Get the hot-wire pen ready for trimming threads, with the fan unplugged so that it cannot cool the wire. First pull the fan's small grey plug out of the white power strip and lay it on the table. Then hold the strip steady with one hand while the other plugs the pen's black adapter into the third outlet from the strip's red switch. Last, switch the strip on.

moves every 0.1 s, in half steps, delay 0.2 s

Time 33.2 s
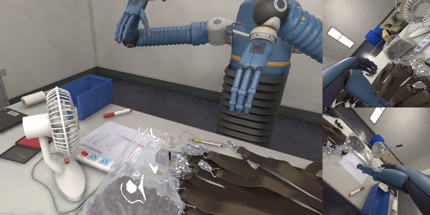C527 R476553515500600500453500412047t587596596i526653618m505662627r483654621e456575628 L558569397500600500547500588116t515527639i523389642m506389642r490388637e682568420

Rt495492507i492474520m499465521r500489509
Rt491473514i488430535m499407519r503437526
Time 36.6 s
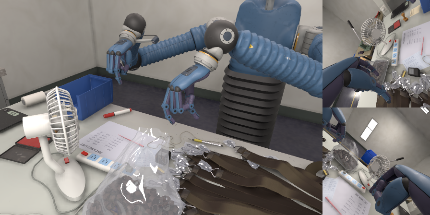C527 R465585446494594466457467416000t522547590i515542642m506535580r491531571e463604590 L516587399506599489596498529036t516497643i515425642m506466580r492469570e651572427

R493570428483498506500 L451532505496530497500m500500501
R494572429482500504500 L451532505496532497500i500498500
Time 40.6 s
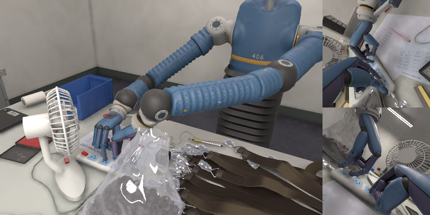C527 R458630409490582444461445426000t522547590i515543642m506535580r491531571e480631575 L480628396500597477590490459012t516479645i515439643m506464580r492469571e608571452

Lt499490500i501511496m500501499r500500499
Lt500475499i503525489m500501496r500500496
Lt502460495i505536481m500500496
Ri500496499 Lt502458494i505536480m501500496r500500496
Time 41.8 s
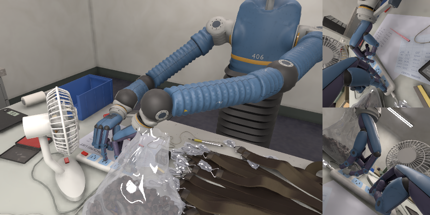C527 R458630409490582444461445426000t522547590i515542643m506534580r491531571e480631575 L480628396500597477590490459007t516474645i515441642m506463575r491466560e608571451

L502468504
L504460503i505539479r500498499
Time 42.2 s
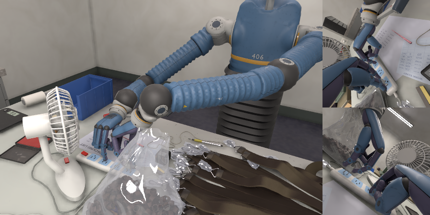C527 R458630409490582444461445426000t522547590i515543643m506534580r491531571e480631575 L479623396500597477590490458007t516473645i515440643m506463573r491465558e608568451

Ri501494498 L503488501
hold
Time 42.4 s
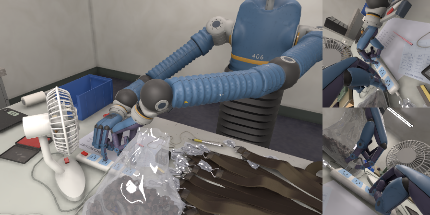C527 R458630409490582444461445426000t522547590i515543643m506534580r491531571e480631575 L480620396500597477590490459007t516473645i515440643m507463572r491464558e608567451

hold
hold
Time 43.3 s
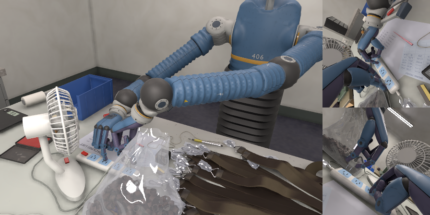C527 R458630409490582444461445426000t522547590i515542642m506535580r491531571e480631575 L480621396500597477590490459007t517473645i515440643m507463572r491464558e608567451

L537502520
L548506521e569514450
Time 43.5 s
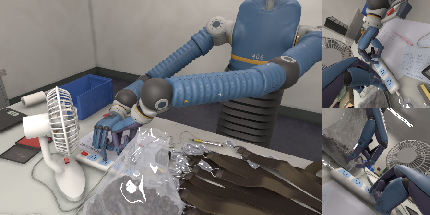C527 R458630409490582444461445426000t522547590i515542642m506535580r491531571e480631575 L480620396500597477590490459007t517473645i515440643m507463572r491464558e611568449

R504524498i501493498 L547508523e562510458
L539518521
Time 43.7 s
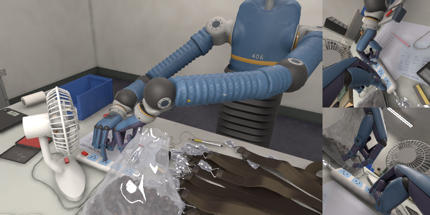C527 R458630409490582444461445426000t522547590i515543642m506535580r491531571e480631575 L484621399500597476590490459007t517473645i515440643m507463572r491464558e619569442

R502524499i501493498 L528530515t502462493i506540478m500500496
L516540510
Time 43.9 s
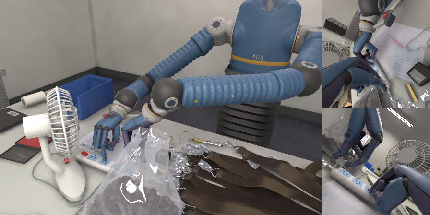C527 R458630409490582444461445426000t522547590i515543642m506535580r491531571e480631575 L489622401500597476590490459007t517473645i515440643m507463572r491464558e626570438

L508538503
R502524499 L503534501
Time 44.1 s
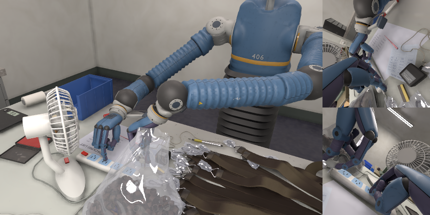C527 R458630409490582444461445426000t522547590i515543643m506535580r491531571e480631575 L491628402500597477590490459007t517473645i514440643m506462571r491464558e628573437

Ri501493498 L500526500
L502510499t501463494m500500497
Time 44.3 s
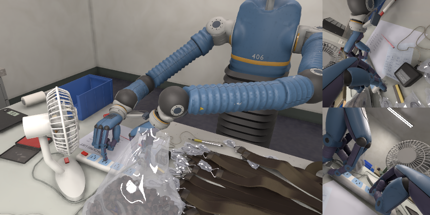C527 R458630409490582444461445426000t522547590i515542642m506535580r491531571e480631575 L492631403500597477590490459007t517473645i514440643m506462570r491464558e628575437

L503500501
Ri501493497
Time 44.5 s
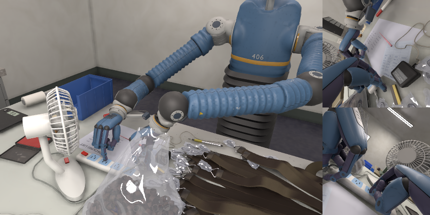C527 R458630409490582444461445426000t522547590i515542643m506535580r491531571e480631575 L492633402500597477590490459007t517473644i514440643m506462570r491464558e628576438

hold
R501520497i501492497 Lt501472497i505531485
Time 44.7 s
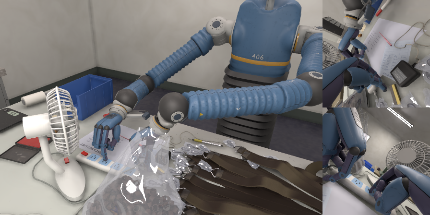C527 R458630409490582444461445426000t522547590i515542643m506534580r491531571e480631575 L492633402500597477590490459007t516473644i514440643m506462569r491464558e628576437

R499498494 Lt500491500i501511496m500500499
R490476494 Lt500501500i501500500m500501500
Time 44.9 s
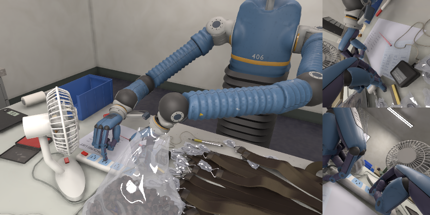C527 R458630409490582444461445426000t522547590i515542643m506534580r491531571e480631575 L492633402500597477590490459007t516473644i513440643m506462569r491464558e628576437

R463468507i501495497 Li501499500m500500501
R443470524 L503492501t500499500i501499500m500499500
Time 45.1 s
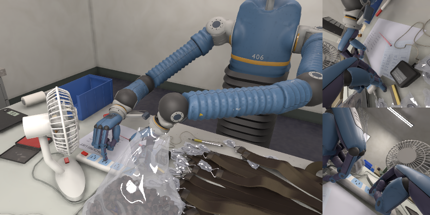C527 R458629408490583445461446426000t522547590i516538642m506534580r491531571e479629574 L492634402500597477590490459009t517475645i513439643m506462569r491464558e628576437

R454498525i500502501 L504472503t499499500i500499500m500499499
R479520515i499504502 L507448505t499502500i500498500m500500499e496476500
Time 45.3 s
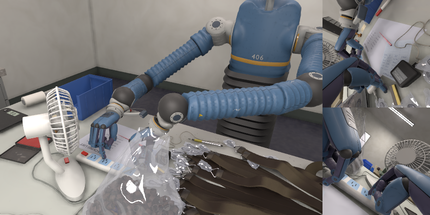C527 R452626410490583445461446426000t522547590i517535639m506534580r491531571e476625576 L491634402500597477590490459011t517476644i514438643m506462570r491464558e628576437

R496528504i499504502 L523432515497502504500t499508500i501495499m500501502r500502503e523468484
R503524501i499503501 L541432533496502506500t498512500i501492499m500500502r500502506
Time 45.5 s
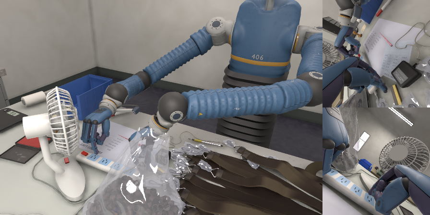C527 R448627412490583445461446425000t522547590i517536640m506535580r491531571e475625578 L491630403500597477590490459012t517476644i514436643m506462570r491464558e629573436

Ri499504501 L558454549496504509500t499512500i501491500m501503505r500502506
R504514498i499504502 L564482557494506510500t499511499i500491500m501502504r500501507
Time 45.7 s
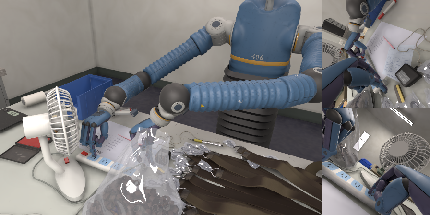C527 R448630412490583445461446426000t522547590i516539641m506535580r491531571e476626578 L496621406498597475590491458020t516483645i515432642m506463571r491466561e636569433

R501514497i499503501 L556498548495504507500t499510499i500491500m500501503r500502506e567508473
L539496537498502505500t499510499i500490500m500500503r500502505e544504485
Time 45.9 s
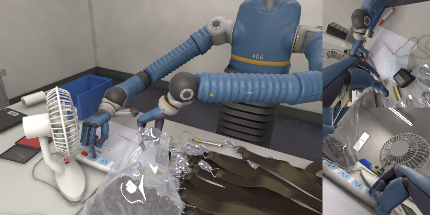C527 R448630413490583445461446426000t522547590i516541641m506535580r491531571e476626579 L500619410495596473590493457028t516488645i515427642m506464573r491466564e646570428

Ri499503502 L521498519t499511498i500490500m500500503e520506495
L508500507m500501505
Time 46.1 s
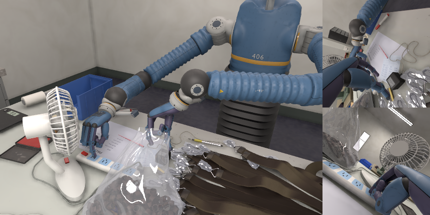C527 R448630413490583445461445426000t522547590i516541641m506535580r491531571e476626579 L506618415492595471590494456037t516495644i515421642m506464575r491468569e652569426

hold
Ri499504502
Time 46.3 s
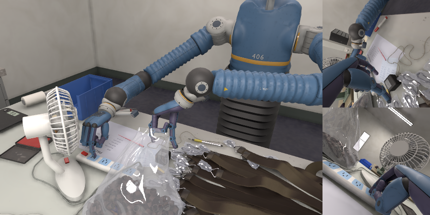C527 R448630413490583444461445426000t522547590i516540641m506535580r491531571e476626579 L507618416491595471590495456047t515502643i515414642m507465577r491469570e653569426

Ri499505502 L502496499
hold
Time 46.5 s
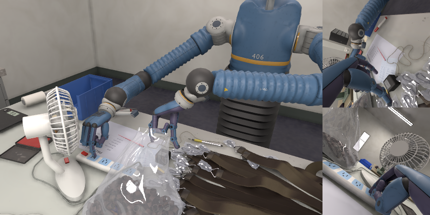C527 R448630413490583444461445426000t522547590i516540641m506535580r491531571e476626579 L507619417491595472589495456050t515504642i515413642m506465580r491469570e653569426

Ri499505503 L502496499
L499496498
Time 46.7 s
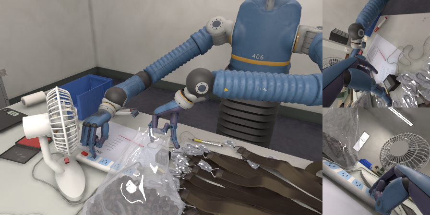C527 R448630413490583445461445426000t522547590i516541641m506535580r491531571e476626579 L507618417491595472589495456050t515504642i515413642m506465580r491469570e653569426

Ri499505503
hold
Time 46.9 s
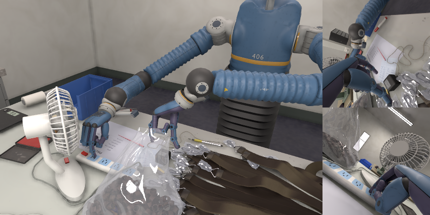C527 R448630413490583445461445426000t522547590i516541642m506535580r491531571e476626579 L507618416491595472589495456050t515504642i515413642m506465580r491469570e653569426

hold
Lt500501500i501499500m500500501
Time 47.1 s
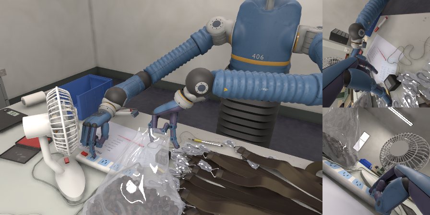C527 R448630413490583444461445426000t522547590i515542642m506535580r491531571e476626579 L507618416491596472589495456050t515504642i515413642m506465580r491469570e653569426

Lt500506500i502493501m499499514
Lt500514500i505485501m498482542
Lt500519498i507480500m499448556
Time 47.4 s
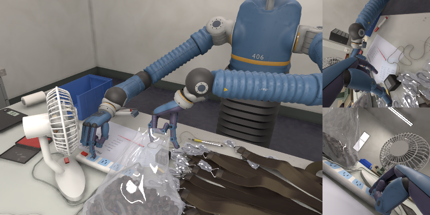C527 R448630413490583444461445426000t522547590i515542642m506535580r491531571e476626579 L507618416491596472589495456051t515505642i515412642m506466581r491469570e653569426

Lt500518496i506484499m501438541
Ri499505502 Lm502451516
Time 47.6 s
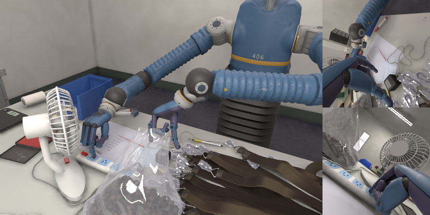C527 R448630413490583444461445426000t522547590i516542642m506535580r491531571e476626579 L507618416491595472589495456069t515513643i519401644m505457613r491469570e653569426

Lm501471502
Lt500501500
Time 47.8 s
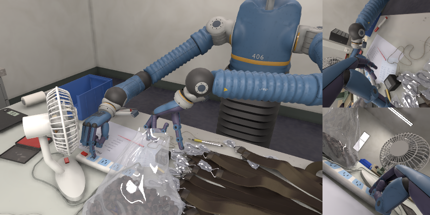C527 R448630413490583444461445426000t522547590i516542642m506535580r491531571e476626579 L507618416491595472589495456110t515525640i523390643m506409641r491469570e653569426

Lm500493500
L503500501t500496502i500504500m500505500
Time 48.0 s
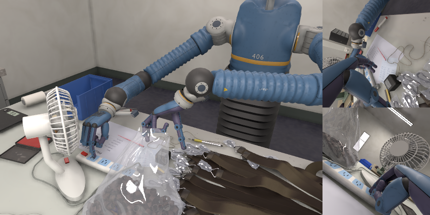C527 R448630413490583444461445426000t522547590i515542642m506535580r491531571e476626579 L507618416491596472589495456116t515527638i523389642m506393642r491469570e653569426

L503504501t500492503i500505500m500505500
L503506501t500493502m500505500
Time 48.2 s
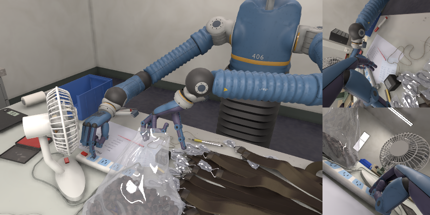C527 R448630413490583444461445426000t522547590i515542642m506535580r491531571e476626579 L507618416491595472589495456116t515526639i523390642m506391642r491469570e653569426

L502508499i501504500m500505500
L500510500500502500500t500496500i501504500m500505500
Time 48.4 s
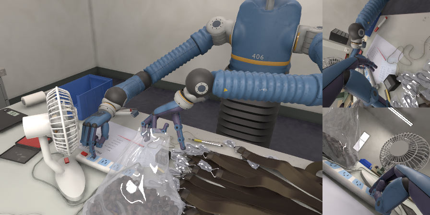C527 R448630413490583444461445426000t522547590i515542642m506535580r491531571e476626579 L507619416491596472589495456111t515520641i523394642m506395642r491469570e653570426

L501510502t500495500i500504500m500505500
L501510502t500495500i500504500m500505500
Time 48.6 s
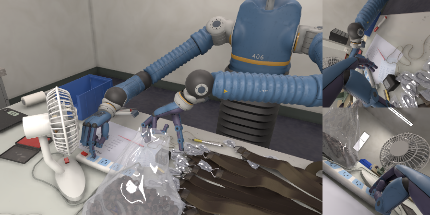C527 R448630413490583444461445426000t522547590i515542642m506535580r491531571e476626579 L507620416491596472589495455107t515519641i524396642m506398642r491469570e653571426

L502510499t500496502i500504500m500505500
L502510499t500496501i500504500m500505500
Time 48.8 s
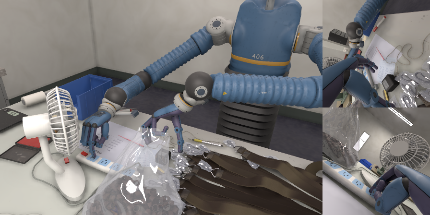C527 R448630413490583444461445426000t522547590i515542642m506535580r491531571e476626579 L507622417491596472589495455099t515514641i524399642m506402642r491469570e653572426

Ri498504502 L503510501t500497500i500504500m500505500
L503510501t500500501i500504500m500505500
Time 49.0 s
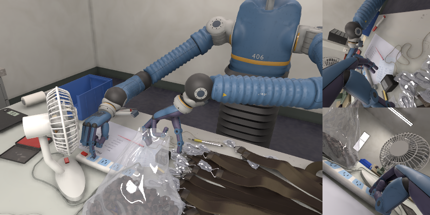C527 R448630413490583444461445426000t522547590i515542642m506535580r491531571e476626579 L507623416491596472589495455095t515513642i524401642m506404642r491469570e653572426

L503510501t500501501i500504500m500505500
L502508499i500504500m500505500
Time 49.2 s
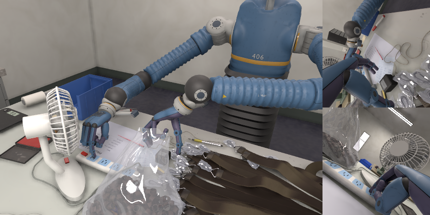C527 R448630413490583444461445426000t522547590i515542642m506535580r491531571e476626579 L507625417491596472589495455090t515511643i524404642m506408642r491469570e653573426

L500508500t500497498i500504500m500505500
L500508500t500495498i500505500m500505500
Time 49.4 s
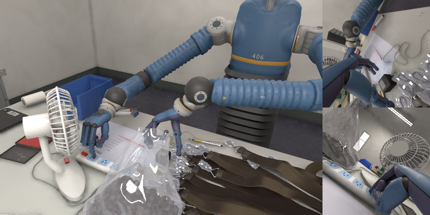C527 R448630413490583444461445426000t522547590i515542642m506535580r491531571e476626579 L507626417491596472589495455089t515512643i524406642m506411642r491469570e653574426

L503508501i500505500m500505500
L503508501t500494500i500505500m500505500
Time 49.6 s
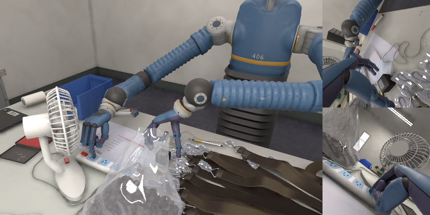C527 R448630413490583444461445426000t522547590i515542642m506535580r491531571e476626579 L506627416491596472589495455084t515511642i524410642m506415642r491469570e652575426

L503508501t500495501i500505500m500505500
L503508501t500496501i500505500m500505500
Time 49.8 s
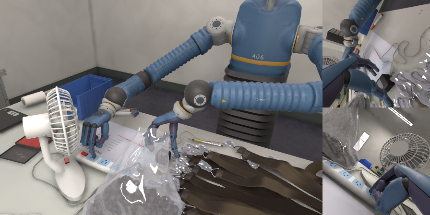C527 R448630413490583444461445426000t522547590i515542642m506535580r491531571e476626579 L507628416491596472589495455076t515507642i524413642m506418642r491469570e653575427

L502506499i500505500m500505500
L500506500t500496500i500505500m500505500e495504503
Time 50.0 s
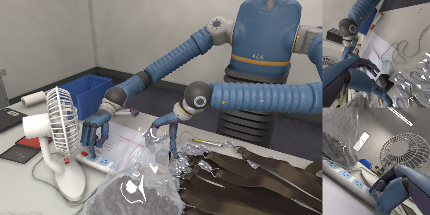C527 R448630413490583444461445426000t522547590i515542642m506535580r491531571e476626579 L507629417491596472589495455072t515504642i524415642m506420642r491469570e653576427

L501504502i500505500m500505500e492502502
Lt500496501i500505500m500505500
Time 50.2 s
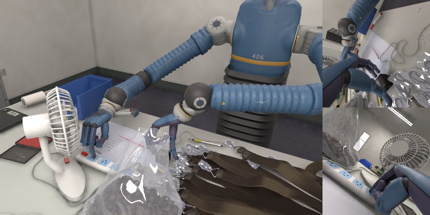C527 R448630413490583444461445426000t522547590i515542642m506535580r491531571e476626579 L507631416491596472589495455065t515502642i524419642m506424642r491469570e653576427

Lt500495501i500505500m501505500
L502498499t499495501i500505500m501505500
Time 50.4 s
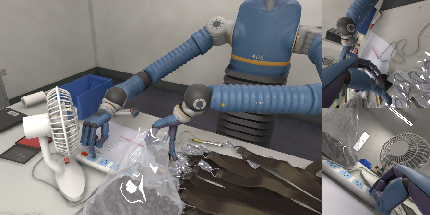C527 R448630413490583444461445426000t522547590i515542642m506535580r491531571e476626579 L507631417491596472589495455059t515499643i524423642m506428642r491469570e653576427

Li500505500m500505500
Lt500496500i500506500m500505500
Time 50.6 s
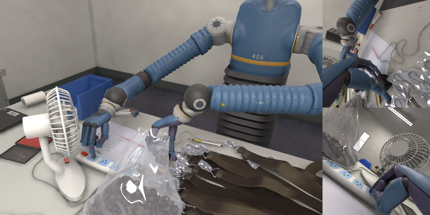C527 R448630413490583444461445426000t522547590i515542642m506535580r491531571e476626579 L507631417491596472589495455054t515497643i524425642m506430642r491469570e653576427

Ri499503502 Lt500501500i500506500m500499500
Li500506500
